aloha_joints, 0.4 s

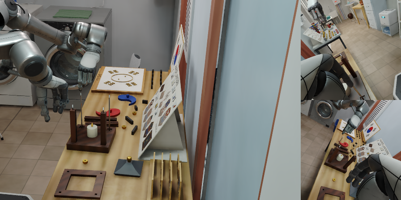R joints 35 96 -29 124 121 -59 -40, 482 -352 302, 1 0 -100, 27 96 1, 45, tips 14 20 134, 26 81 135, 7 81 135, -11 43 71. L joints 34 47 -30 131 88 -83 -13, 454 119 198, -16 -3 -99, -4 100 -2, 17, tips 15 -27 134, 16 -74 135, 7 -47 80, -11 -43 71. Torso joints 761. Base. Camera 848 -1397 842, -6 91 -41, 100 9 4
[0.596, 0.818, -0.520, 2.280, 1.542, -1.448, -0.232, 0.17, 0.015, -0.027, 0.134, 0.016, -0.074, 0.135, 0.007, -0.047, 0.080, -0.011, -0.043, 0.071, 0.610, 1.670, -0.501, 2.172, 2.120, -1.028, -0.691, 0.44, 0.014, 0.020, 0.134, 0.026, 0.081, 0.135, 0.007, 0.081, 0.135, -0.011, 0.043, 0.071, 0.761, 0.000, 0.000, 0.000]

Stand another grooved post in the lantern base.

[0.405, 0.859, -0.563, 2.241, 1.348, -1.324, -0.470, 0.17, 0.015, -0.027, 0.134, 0.016, -0.074, 0.135, 0.007, -0.047, 0.079, -0.011, -0.043, 0.071, 0.612, 1.669, -0.502, 2.172, 2.119, -1.030, -0.690, 0.44, 0.013, 0.020, 0.134, 0.026, 0.081, 0.135, 0.007, 0.081, 0.135, -0.011, 0.043, 0.071, 0.761, 0.000, 0.000, 0.000]
